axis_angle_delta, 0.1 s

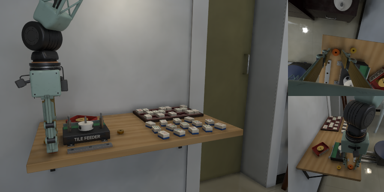R 627 729 34, 0 0 -100, 100 0 0, 46. Camera -105 684 312, 92 -36 -18, -36 -93 0

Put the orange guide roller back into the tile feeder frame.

position: 0.0 0.0 -0.5; rotation: 0.76 -0.64 0.00 0.3
